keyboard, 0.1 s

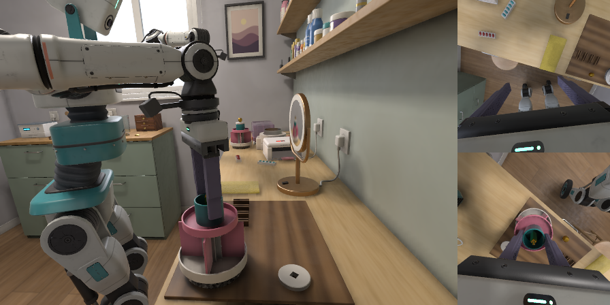R -50 212 419, 1 100 1, -42 -1 91, 54. L -95 70 928, 0 100 0, 33 0 -95, 128. Base. Camera 361, -1 25 97, 100 5 0

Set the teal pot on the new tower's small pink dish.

R> z16
